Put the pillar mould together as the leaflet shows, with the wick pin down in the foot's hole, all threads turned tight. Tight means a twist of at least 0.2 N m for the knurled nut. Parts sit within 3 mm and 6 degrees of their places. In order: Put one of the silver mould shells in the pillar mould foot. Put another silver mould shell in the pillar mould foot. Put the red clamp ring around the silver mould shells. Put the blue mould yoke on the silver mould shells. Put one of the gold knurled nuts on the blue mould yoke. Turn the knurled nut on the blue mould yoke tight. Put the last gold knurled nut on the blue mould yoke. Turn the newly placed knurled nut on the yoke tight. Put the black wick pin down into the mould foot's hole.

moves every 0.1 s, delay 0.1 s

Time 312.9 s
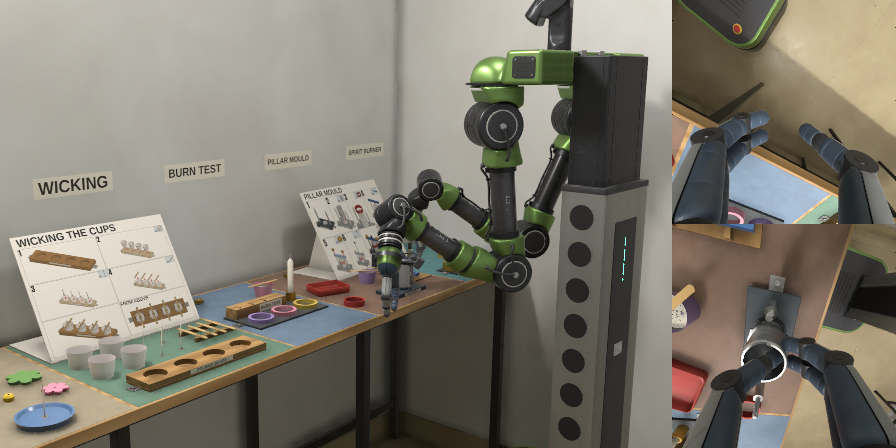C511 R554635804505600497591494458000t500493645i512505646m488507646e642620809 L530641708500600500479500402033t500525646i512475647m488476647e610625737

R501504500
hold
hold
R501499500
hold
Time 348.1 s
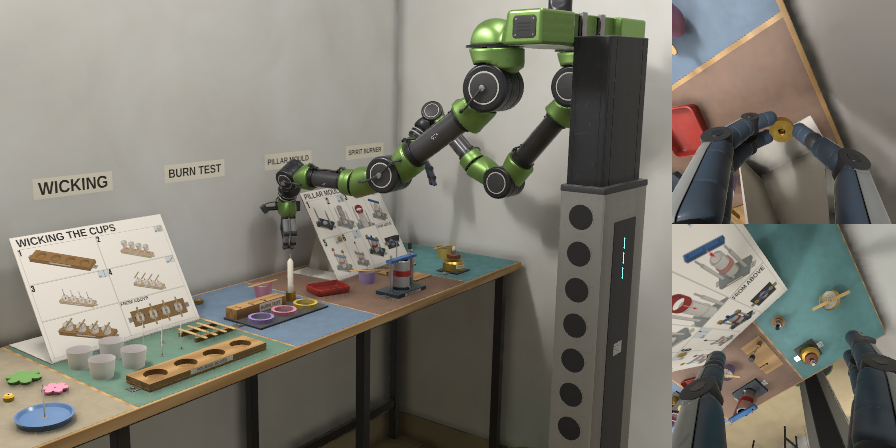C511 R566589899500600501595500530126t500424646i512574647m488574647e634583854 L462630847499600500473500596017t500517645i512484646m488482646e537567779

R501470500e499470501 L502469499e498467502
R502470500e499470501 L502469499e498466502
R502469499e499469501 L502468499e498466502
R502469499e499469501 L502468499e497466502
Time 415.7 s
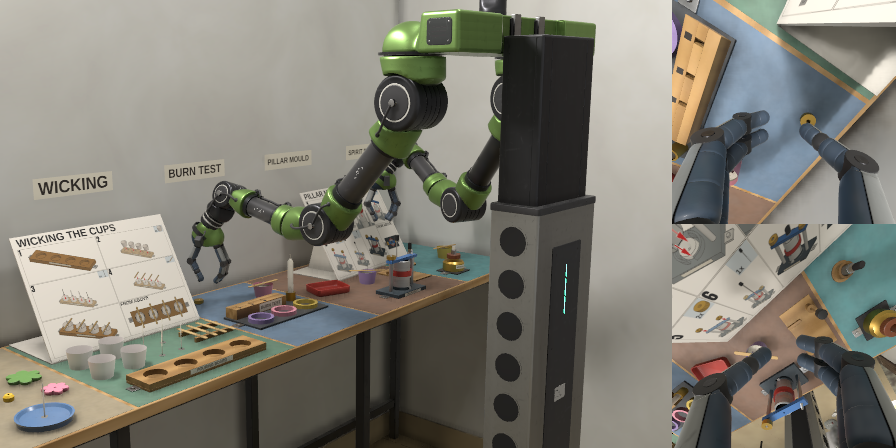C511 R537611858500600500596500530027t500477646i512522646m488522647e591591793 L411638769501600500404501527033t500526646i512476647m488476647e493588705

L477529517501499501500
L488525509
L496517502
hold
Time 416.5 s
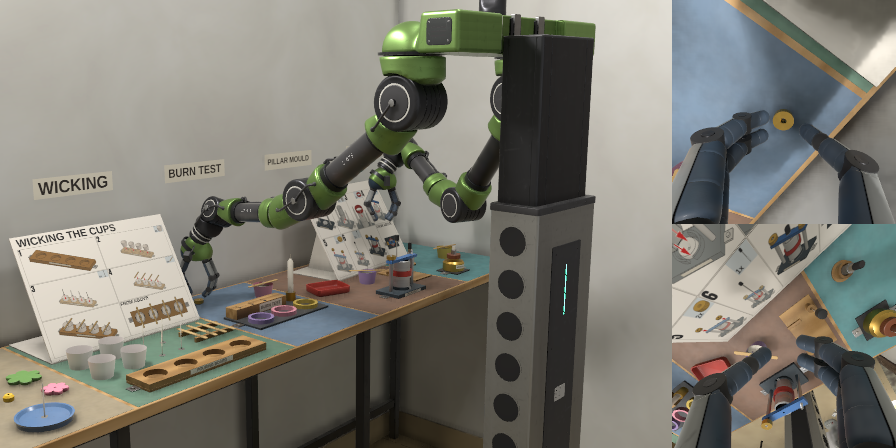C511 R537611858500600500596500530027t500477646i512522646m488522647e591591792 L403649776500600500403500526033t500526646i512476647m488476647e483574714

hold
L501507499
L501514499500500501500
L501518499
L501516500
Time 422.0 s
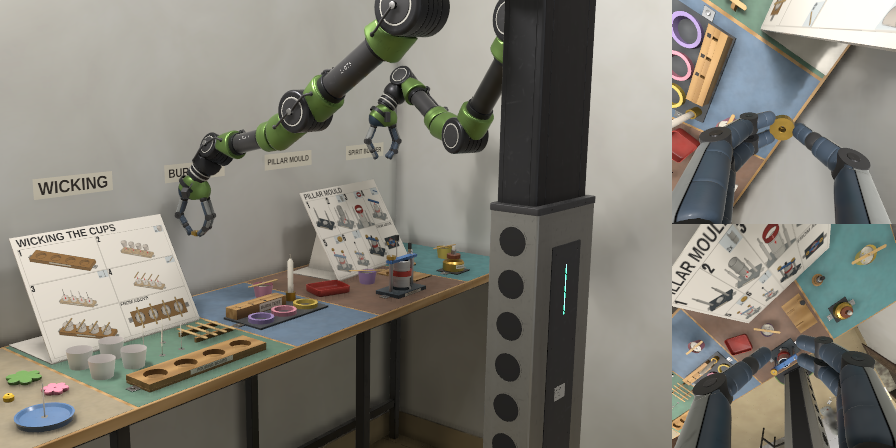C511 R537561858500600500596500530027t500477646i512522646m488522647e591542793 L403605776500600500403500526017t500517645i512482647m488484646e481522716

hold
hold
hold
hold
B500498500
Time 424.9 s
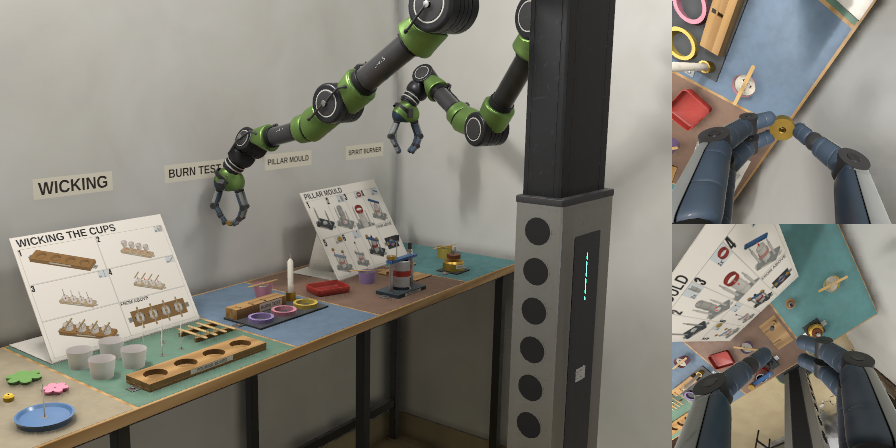C511 R558560885500600500595500530027t500477646i512522646m488522647e611540819 L424604803499600500403499525017t500517645i512483646m488484646e502518743

R508512503512485507500 L540502501500478500500
R509513503519481510500 L550501503500470500500
R510514503525478512500 L555502504500463500500
R510515503527476511500 L555502505500460500500
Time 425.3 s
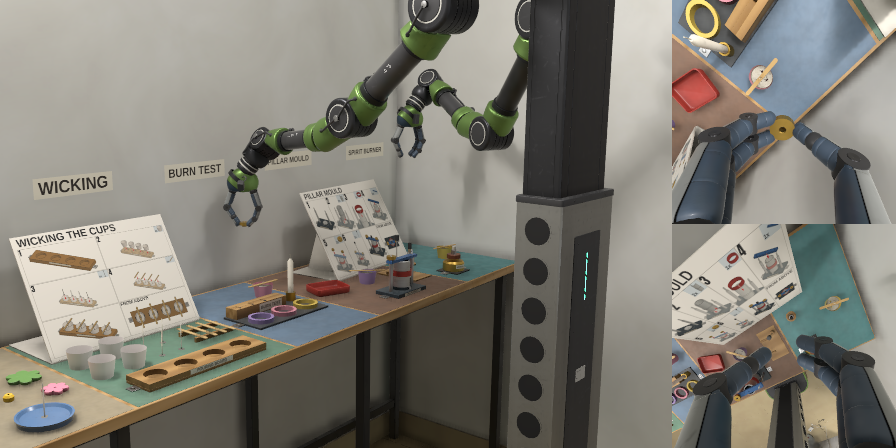C511 R560564886492599513589501545027t500477646i512522646m488522647e614543816 L436605804500600500400500502017t500517645i512483646m488484646e510527742

R510516504528474508500 L552502505500458501500
R509516505528472504500 L548502504500458501500
R508516505528471500500 L544502504501458501500
R508516505527470496500 L542502503503458501500
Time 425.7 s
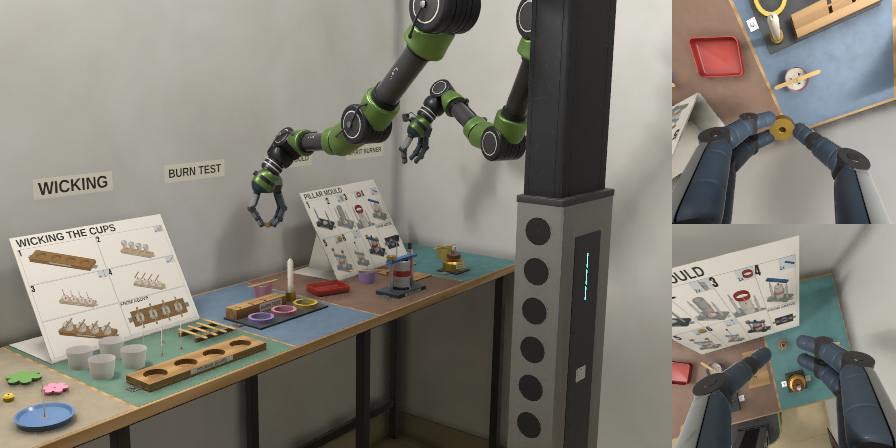C511 R563569889477589538573490568027t500477646i512522646m488522647e621549807 L452606806499600501409499458017t500517645i512483646m488484646e519532744

R508516504526469492500 L540502502507458503500
R509516504524469488500 L539502501510459504500
R508515504522469485500 L537502500514461505500
R508515505520469482500 L535502501517463505500
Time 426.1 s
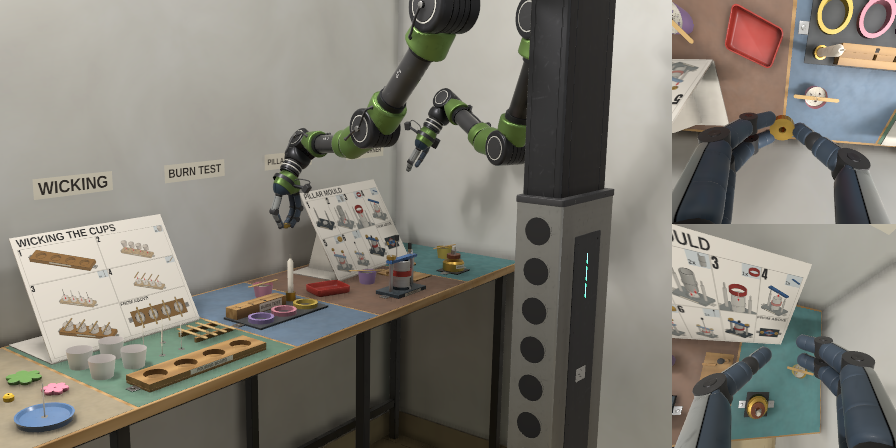C511 R565575891469579553545463582027t500477646i512522646m488522647e623552801 L465607807493599508438502422017t500517645i512483646m488484646e524534745

R507515505518470479500 L534502501519464504500
R507515506517470478500 L533502500520464502500
R507514506515470477500 L533502501520463499500
R507514505514470476500 L533502501519463496500
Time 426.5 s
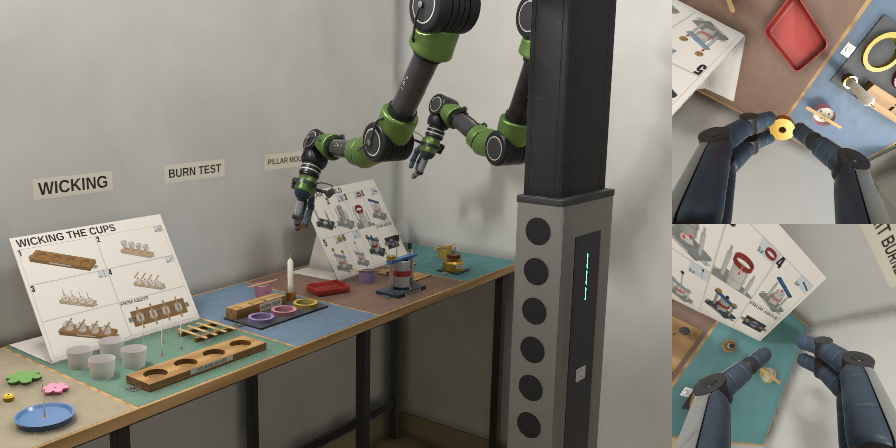C511 R568580893467575557506441581027t500477646i512522646m488522647e623552800 L475608808483596524473519406017t500517645i512483646m488484646e532542737

R508514505514470475500 L533502501517462492500
R508515505513471475500 L534502501515462489500
R507514506512470475500 L534502501513462486500
R508515506510470474500 L533502502512463484500
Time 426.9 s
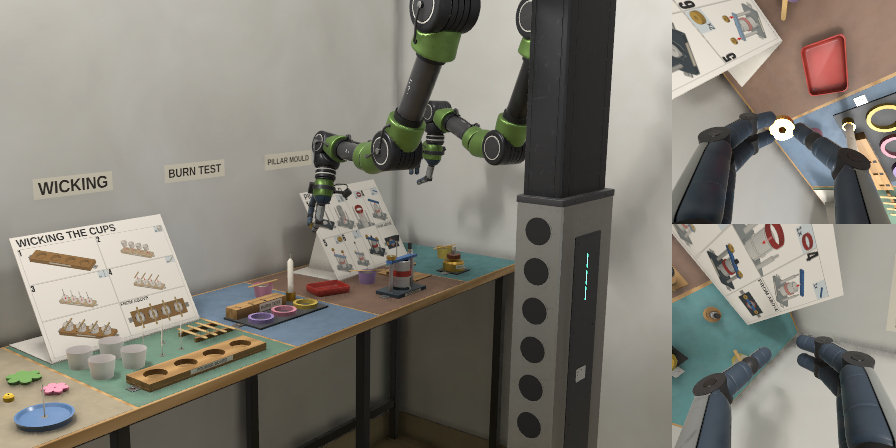C511 R570585896469575558464434566027t500477646i512522646m488522647e621552801 L486609809478592533515537408017t500517645i512483646m488484646e537547731

R507515506508470474500 L533502502511463483500i500510497m500510496
R508515507506470474500 L533502502510463483500
R508515507502470474500 L533501502510463482500
R508515508499470473500 L533502502509463482500
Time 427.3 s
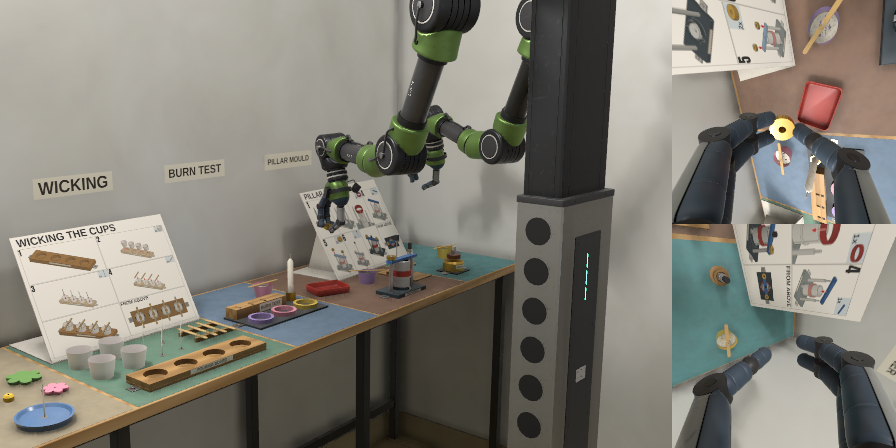C511 R572590898472579554428446543027t500477646i512522646m488522647e619551801 L496609810480591535557540428017t500517645i512483646m488484646e539549727

R508515508494470474500 L533501503508463481500
R507514508489472474500 L533502503506462481500
R506513508481475476500 L534502503504462481500
R505511508476479478500 L534502502501462481500
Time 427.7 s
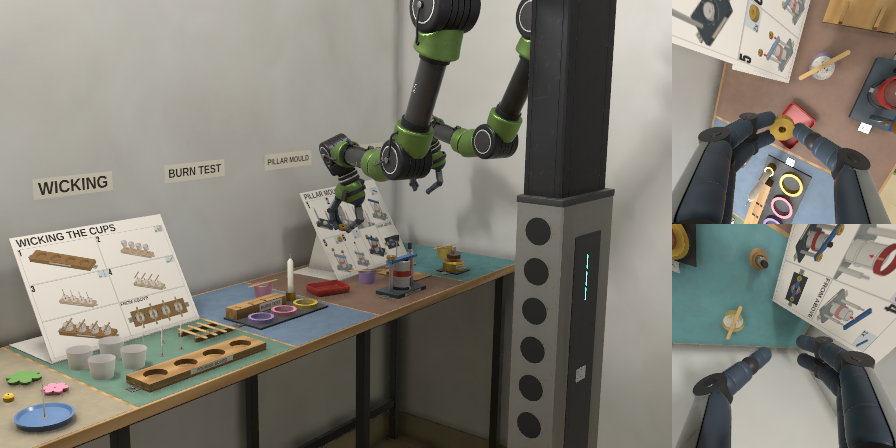C511 R575595901481590539406472518027t500477646i512522646m488522647e615548807 L507610811484592535587530462017t500517645i512483646m488484646e542552722

R505510508473482481500 L534501503498463481500
R505509507474484483500 L533501503495463481500
R506508505480486488500 L533501504491463483500
R505507503487488492500 L533501504488463484500
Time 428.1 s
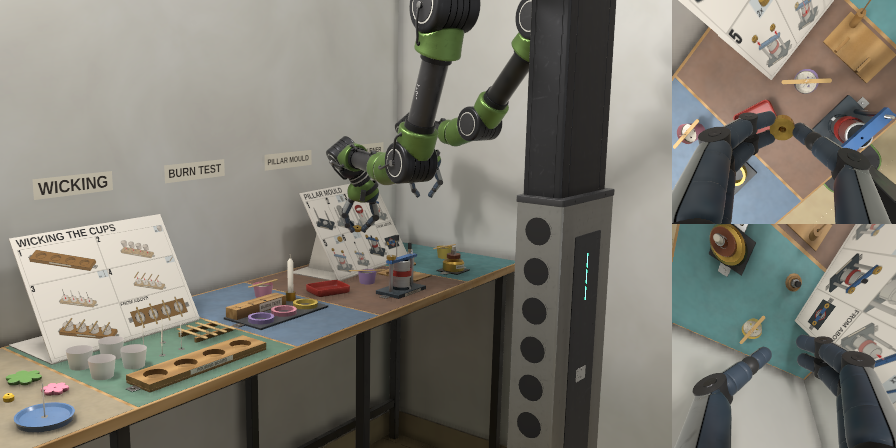C511 R577600903496600509400495502027t500477646i512522646m488522647e606536822 L518611812490596526599510501017t500517645i512483646m488484646e545553719

R504504501 L534502504487463486500
L536501503487462488500
L538502503488461491500
R501499498500499500500 L540502503490460493500
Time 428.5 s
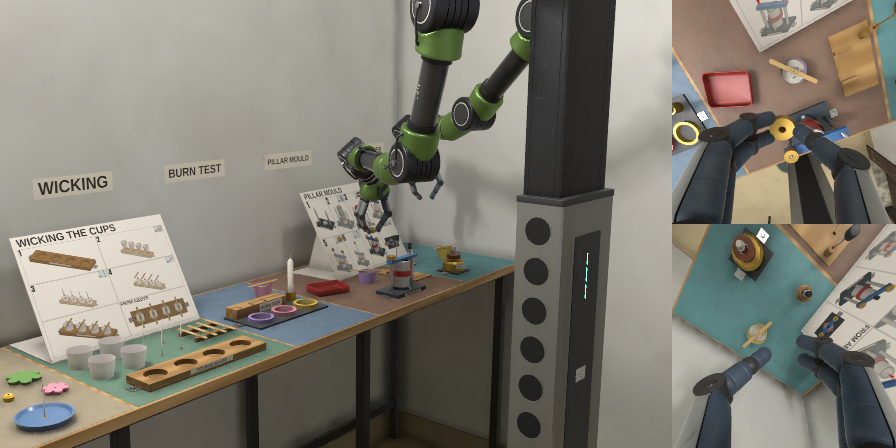C511 R578601904500600500400500494027t500477646i512522646m488522647e603529828 L529612813497600509591499541017t500517645i512483646m488484646e547553720

L543502504493459496500
L546503504496458497500
L550503505499458499500
L553504504500459499500
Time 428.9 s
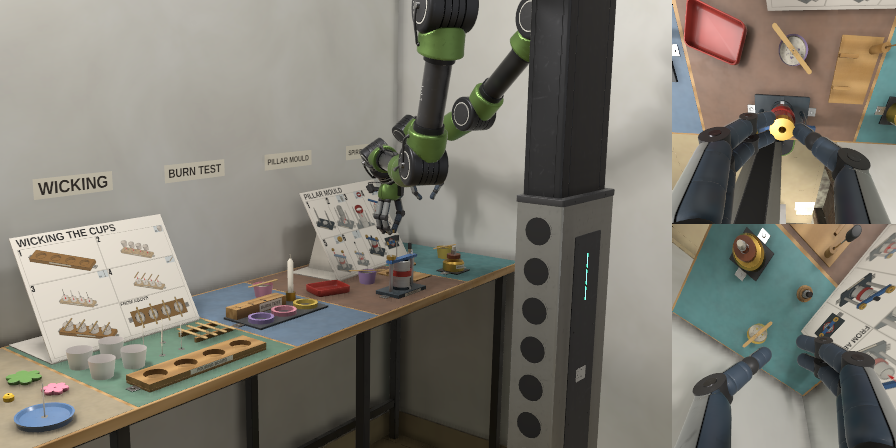C511 R578602904500600500400500493027t500477646i512522646m488522647e603529829 L542613814500600499564501577017t500517645i512483646m488484646e552555717

R500498498 L550509504501463500500
L543515504502469500500
L529520502501477500500
L516522500501485500500
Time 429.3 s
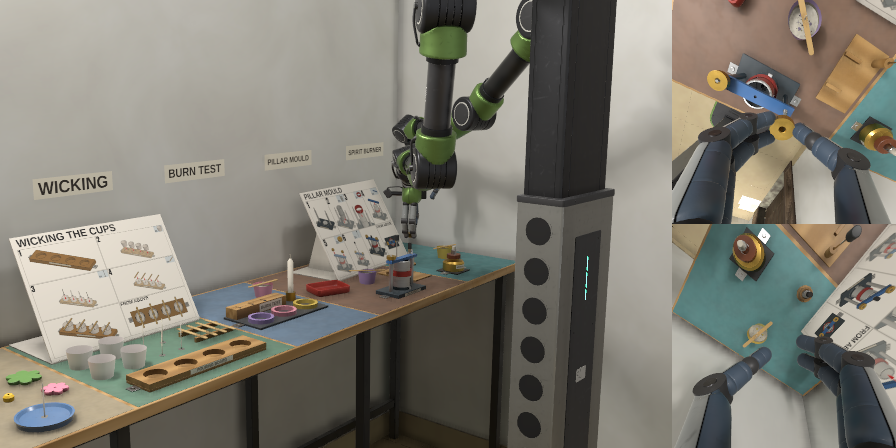C511 R578601904500600500400500493027t500477646i512522646m488522647e603529829 L558617815500600499529501596017t500517645i512483646m488484646e557556712

L507516499
hold
hold
hold
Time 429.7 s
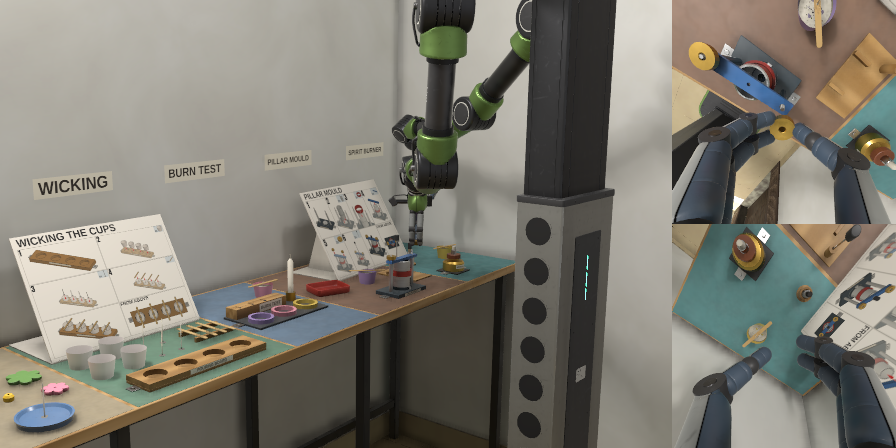C511 R578601904500600500400500493027t500477646i512522646m488522647e603529829 L560622816500600500520500598017t500517645i512483646m488484646e558556712

hold
L500499499
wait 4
R499498497 L499499499
hold
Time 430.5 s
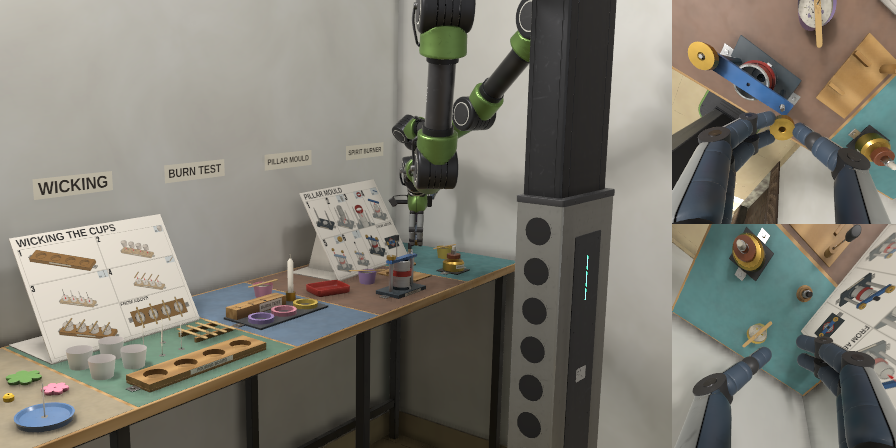C511 R578601904500600500400500493027t500477646i512522646m488522647e603529829 L560622816500600500520500598017t500517645i512483646m488484646e558556712

hold
R500498498
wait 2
L499500498
L497501498
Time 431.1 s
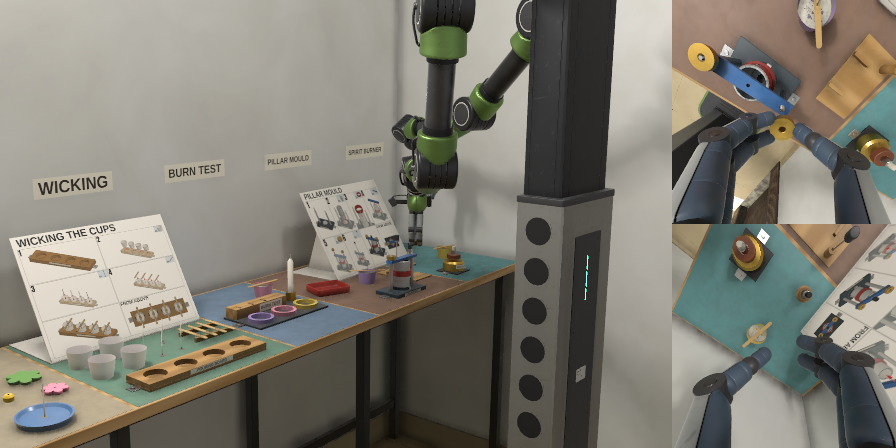C511 R578601904500600500400500493027t500477646i512522646m488522647e603529828 L560622816500600500520500598017t500517645i512483646m488484646e558556712

L496503498
L495504499
L495505499
L495505499
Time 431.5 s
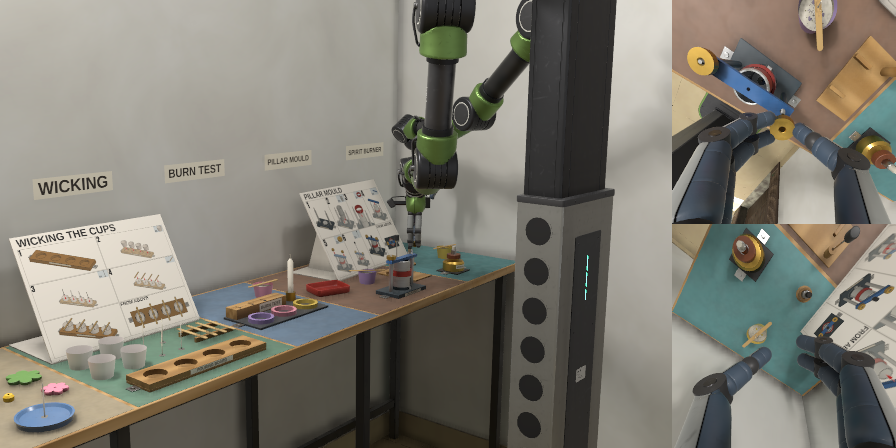C511 R578601904500600500400500493027t500477646i512522646m488522647e603529828 L559623816500600500520500598017t500517645i512483646m488484646e558556712

L496505498
L496505499
L497506499
L498507499
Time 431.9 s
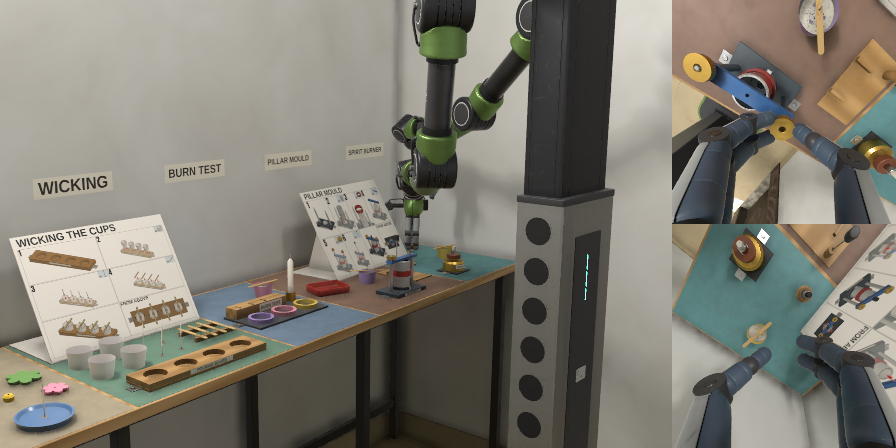C511 R578601904500600500400500493027t500477646i512522646m488522647e603529828 L557625816500600500520500598017t500517645i512483646m488484646e558556713

L499507498
L500505498
L500504498
hold
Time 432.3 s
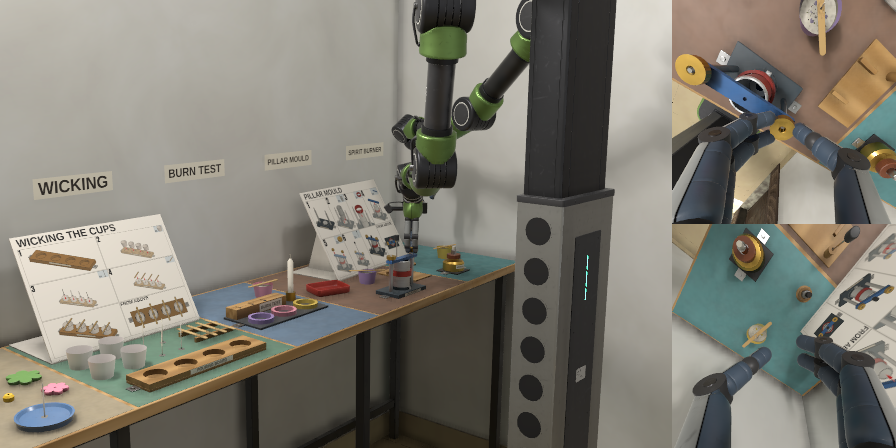C511 R578601904500600500400500493027t500477646i512522646m488522647e603529828 L557627816500600500520500598017t500517645i512483646m488484646e558556713

hold
Lt500493498i500507498m500507497
Li500508498m500508497
hold
Li500507498m500507498
Lm500507497
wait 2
L501499500500505500500
L501499500500513500500i500506498m500506498
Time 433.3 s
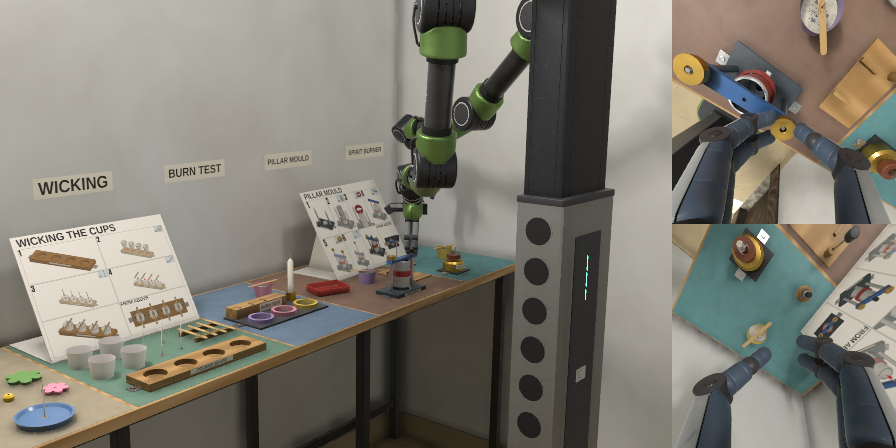C511 R578601904500600500400500493027t500477646i512522646m488522647e603529828 L557628816500600500520500598018t500519646i512483646m488484646e558556713

L501499500500528499500t500493498
L501499500500543499500
L501499500500558499500
L501499499501569499500
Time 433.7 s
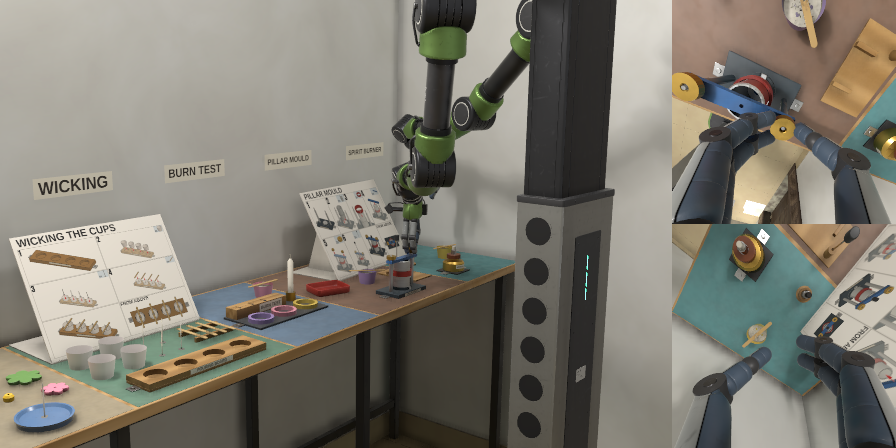C511 R578601903500600500400500493027t500477646i512522646m488522647e603529828 L557628816500600499543501590018t500518646i512483646m488484646e557555715

L501499499501575499500t500492497i500508497m500507497
L501499499501578499500t500491497m500508497
L501498500500579499500t500490497i500509497
L501498500500580499500t500491497
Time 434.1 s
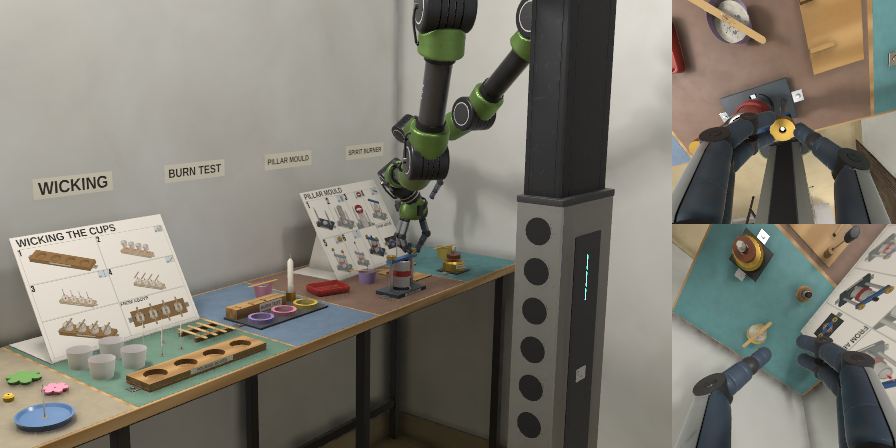C511 R578601904500600500400500493027t500477646i512522646m488522647e603529828 L557628815499600500594501534017t500518645i512483646m488484646e554552726

L501498500499580499500
L501498500499579499500m500509497
L501498499499579499500
L501498499499579500500
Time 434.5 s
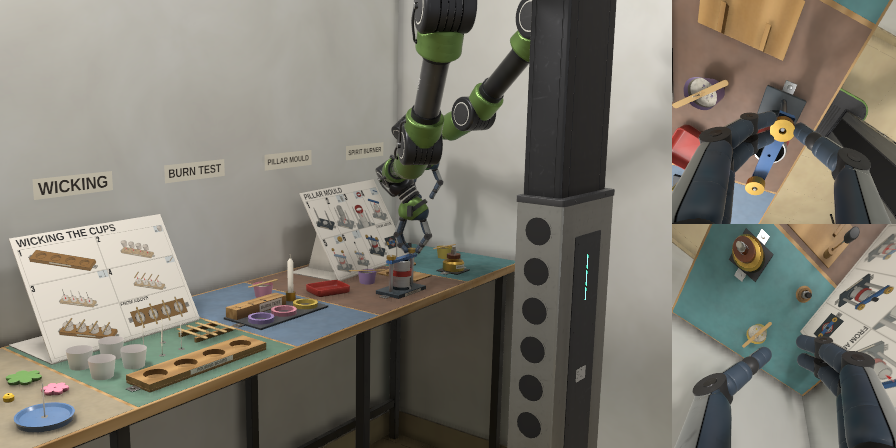C511 R578601903500600500400500493027t500477646i512522646m488522647e603529828 L557628815499600501587501450017t500518645i512483646m488484646e553543742

L501498499499579500500
L501498499499580501500
L501498499499580501500
L501498499499580502500i500506498m500507498
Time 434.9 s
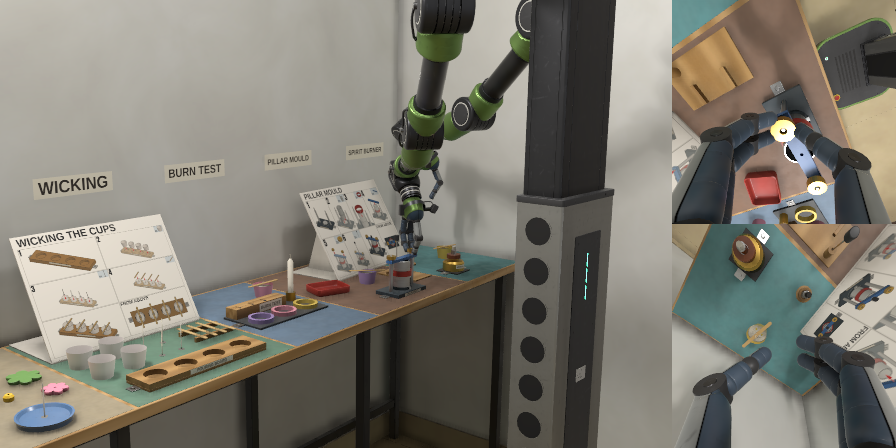C511 R578601904500600500400500493027t500477646i512522646m488522647e603529828 L557628815501600501518501402017t500519646i512484646m488484646e556536753

L501498500500580502500
L501498500500580502500
L501498500500580502500
L501498500500580502500
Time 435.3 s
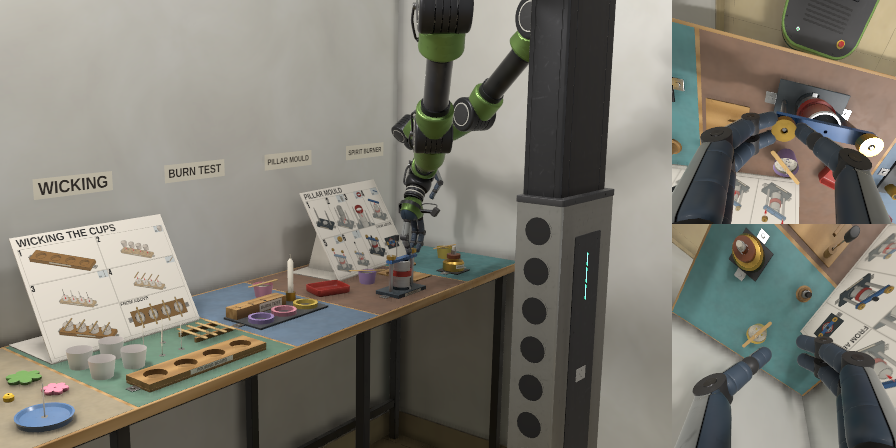C511 R578601904500600500400500493027t500477646i512522646m488522647e603529828 L557628815502600500436501423017t500520646i512485646m488485646e562539748

L501498500501580502500
L501498500501580501500
L501498500502580501500
L501498500502579501500
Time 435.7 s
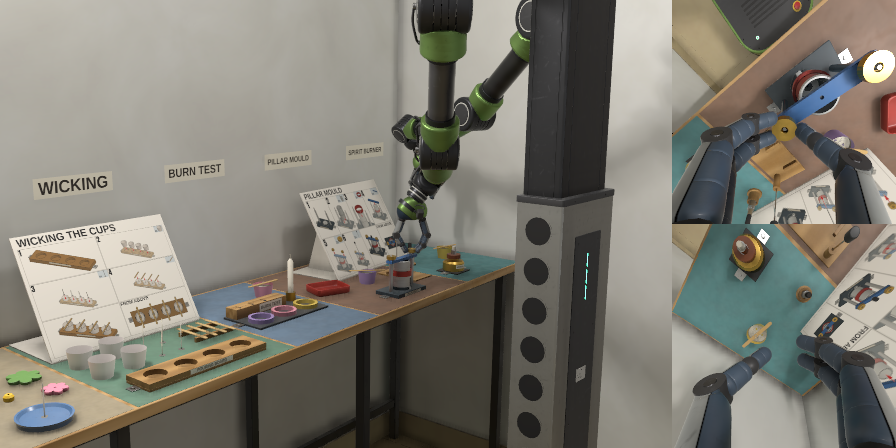C511 R578601904500600500400500493027t500477646i512522646m488522647e603529828 L557628816502600499400502499017t500520646i512485646m488486646e564549733

L501498500503577501500
L501498500503575501500
L501498500503567500500
L501498501503556500500
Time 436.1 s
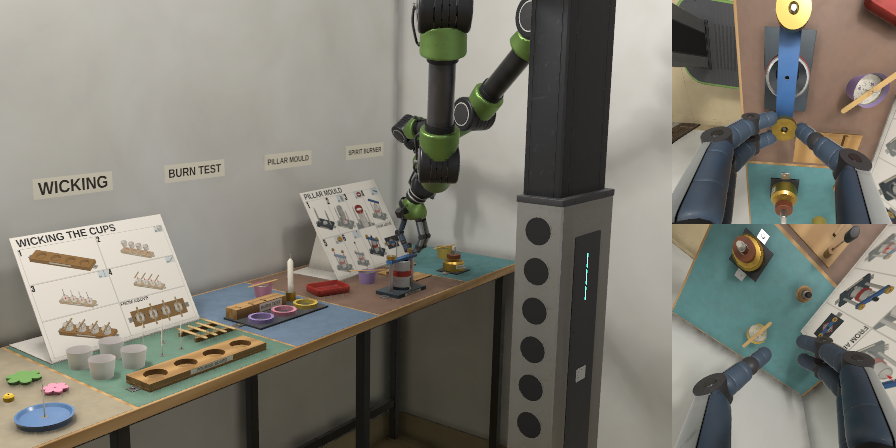C511 R578601904500600500400500493027t500477646i512522646m488522647e603529828 L557628816501600497434502575017t500520646i512485646m488486646e561554719

L501497501503538500500
L501498501503521500500t500488496m500505498
hold
hold
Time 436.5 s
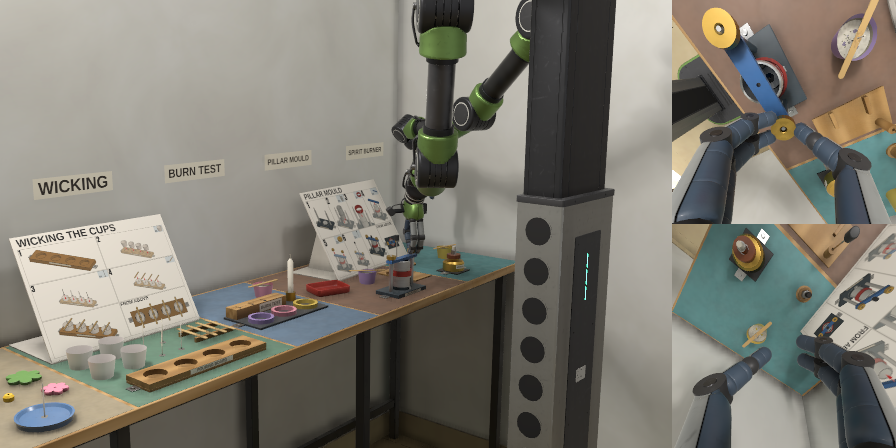C511 R578601904500600500400500493027t500477646i512522646m488522647e603529828 L557628816500600499478501597017t500519646i512483646m488485646e559556714

L501498500501501500500
Lt500491497i500509497m500508497
hold
L501497499t500494498i500505498m500505498
L500494499t500499500i500501500m500501500
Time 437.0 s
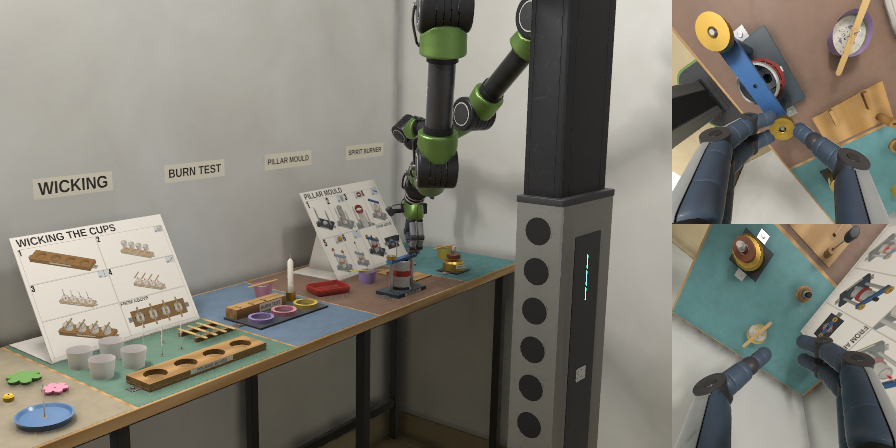C511 R578601904500600500400500493027t500477646i512522646m488522647e603529828 L557628816500600500481500598017t500518645i512483646m488484646e559556713

L499492498500492500500t500501500i500499500m500499500
L499493498500475500500t500502500i500497500m500497500
L499495498500456500500t500503500i500496500m500497500
L499498498500440500500t500503500m500497500
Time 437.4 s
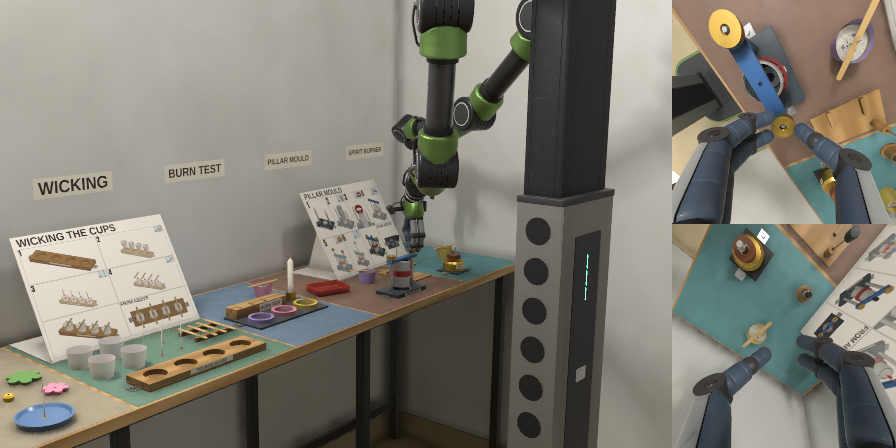C511 R578601904500600500400500493027t500477646i512522646m488522647e603529828 L557626816500600499467501595022t500520646i512481647m488482646e559556713

L499499499500431501500i500498500
L499499500501425501500t500501499
L499498500501422502500
L498498499500420502500
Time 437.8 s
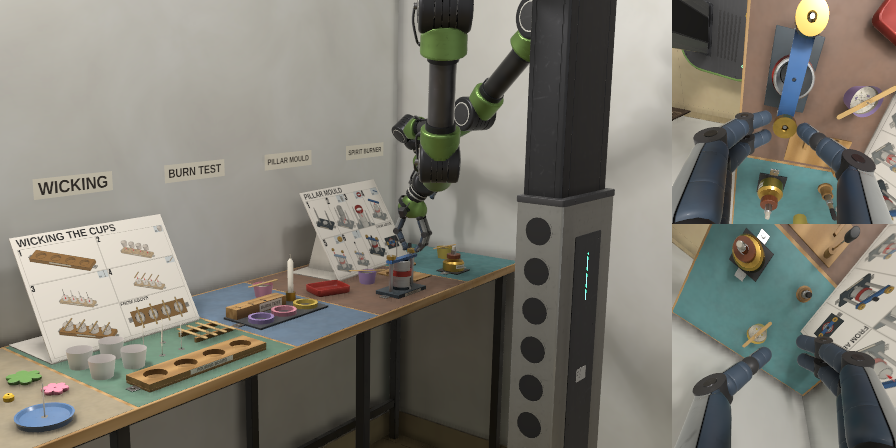C511 R578601904500600500400500493027t500477646i512522646m488522647e603529828 L557626815502600499412502547027t500523645i512478647m488479647e562554721

L499498499500419502500m500499500
L499498498499419501500
L500498498499420501500
L499498497498420500500
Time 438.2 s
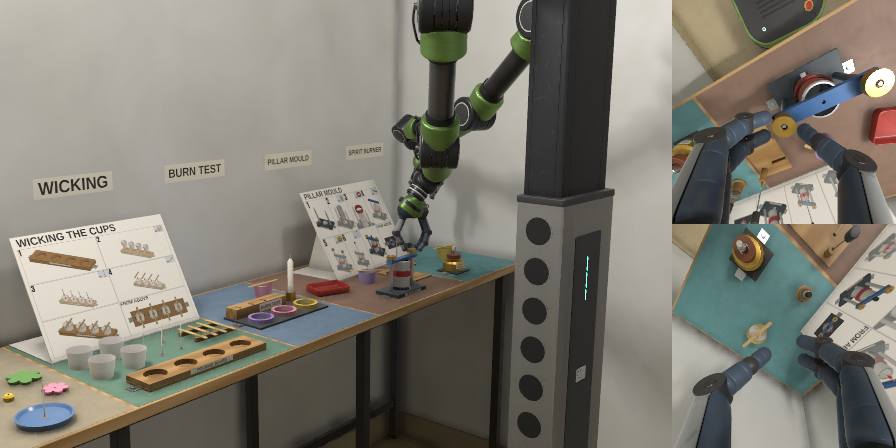C511 R578601904500600500400500493027t500477646i512522646m488522647e603529828 L557626816501600501408501461027t500523645i512478647m488478647e564547737

L500498497498420500500
L500498496498420499500
L500498496499420499500
L500498496499419499500
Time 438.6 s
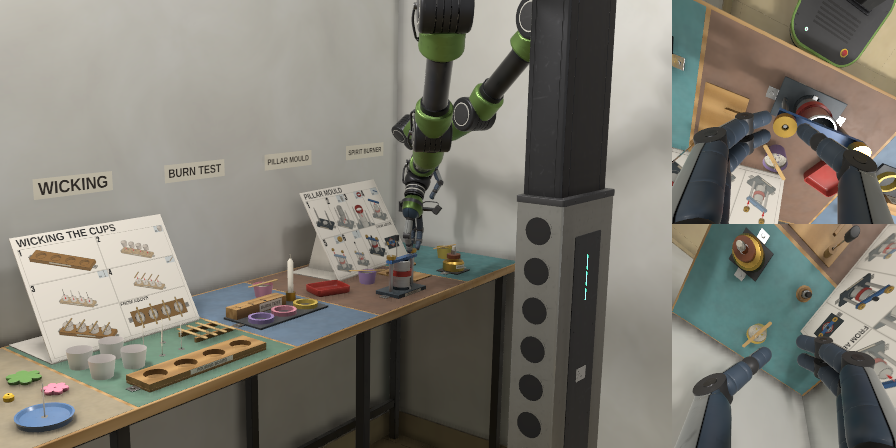C511 R578601904500600500400500493027t500477646i512522646m488522647e603529828 L557626816499600501471501404027t500523645i512478647m488478647e561538751

L501498497499419498500
L502498497500419498500
L502498498500420498500
L502498498500420498500
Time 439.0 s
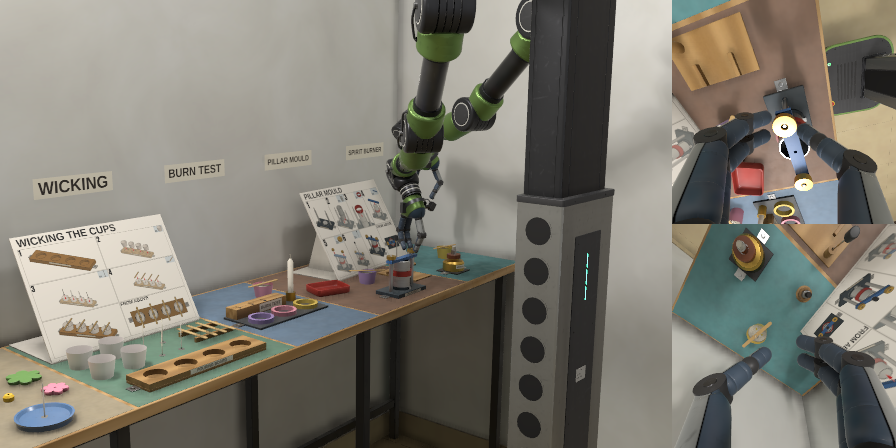C511 R578601904500600500400500493027t500477646i512522646m488522647e603529828 L557626815498600500556501417027t500523645i512478647m488478647e555538750

L502499498501419498500
L502499498501419498500
L502499499502419498500
L501498499502419498500
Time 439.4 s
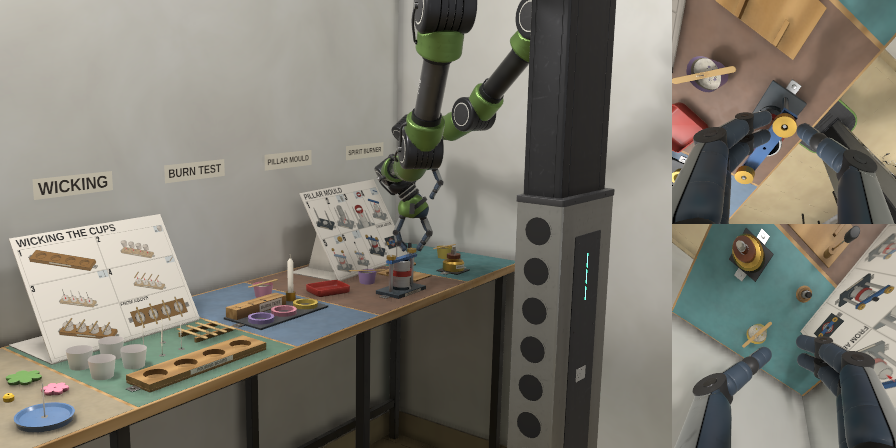C511 R578601904500600500400500493027t500477646i512522646m488522647e603529828 L557626815498600499599502490027t500523645i512478647m488478647e552547736

L501498500502419499500
L501499500502420499500
L501501501503424499500
L501502501504434500500
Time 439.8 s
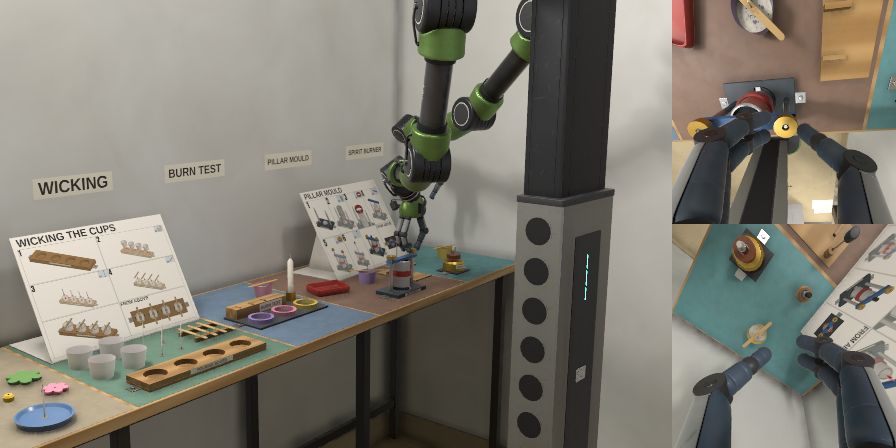C511 R578601904500600500400500493027t500477646i512522646m488522647e603529828 L557626815499600497571503571028t500523645i512478647m488478647e555554721

L501502501504447500500t500500501
L501501501503466500500
hold
hold
